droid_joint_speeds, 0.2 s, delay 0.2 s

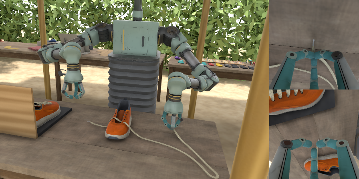R joints 59 49 -60 114 120 -130 -25, 443 -255 123, 0 0 -100, -64 77 0, 14, tips 0 -15 133, 13 8 133, -13 7 133. L joints 43 39 -50 100 101 -126 32, 474 247 23, 0 -1 -100, -53 85 0, 0, tips 0 7 135, 6 -4 135, -6 -4 135. Torso joints 391. Base. Camera 1448 172 535, -94 -11 -32, -13 99 5

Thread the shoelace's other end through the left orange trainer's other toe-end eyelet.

[0.00, 0.00, 0.00, 0.01, 0.00, 0.00, 0.01, 0.90, 0.000, 0.000, 0.000, 0.000, 0.000, 0.000, 0.000, 0.000, 0.000, 0.36, -0.41, -0.29, -0.16, 0.19, -0.10, 1.16, 1.00, 0.000, 0.000, 0.000, 0.000, 0.000, 0.000, 0.000, 0.000, 0.000, -0.001, 0.000, 0.000, 0.00]
